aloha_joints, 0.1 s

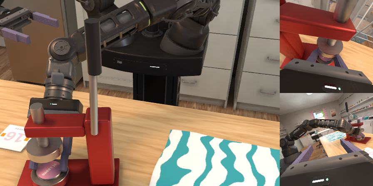R joints -73 -50 -93 114 18 69 78, 417 -240 194, 25 97 -7, 96 -25 -8, 110. L joints -13 69 27 59 80 -54 84, 790 -37 54, 76 15 -63, 19 -98 0, 53. Torso joints 549. Camera 1233 286 567, -81 -22 -54, -26 97 0
[-0.223, 1.209, 0.479, 1.026, 1.390, -0.947, 1.471, 0.49, -1.271, -0.870, -1.631, 1.988, 0.310, 1.212, 1.360, 1.00, 0.549]

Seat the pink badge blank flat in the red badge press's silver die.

[-0.223, 1.209, 0.479, 1.025, 1.391, -0.947, 1.471, 0.62, -1.271, -0.870, -1.631, 1.988, 0.310, 1.212, 1.360, 1.00, 0.549]
